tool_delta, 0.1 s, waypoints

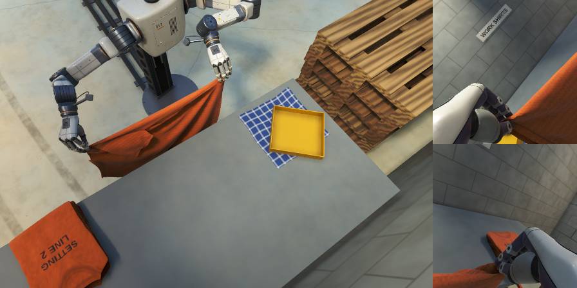R -503 976 407, 28 86 -42, -7 -41 -91, 0, tips 15 44 124, 24 49 125, 4 51 128, -13 47 122, -27 49 110. L 35 926 718, 30 85 -43, -18 49 85, 0, tips 15 -39 125, 21 -54 126, 4 -52 126, -13 -47 121, -28 -49 110. Base. Camera 2006, 2 91 40, 100 -2 0

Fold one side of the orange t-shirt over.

R500500508501500500500t502515494i496489496m501489494r500500500l500500500 L499499510501500500500t502481492i499511496m500506497r500499501l500499500 B501500500
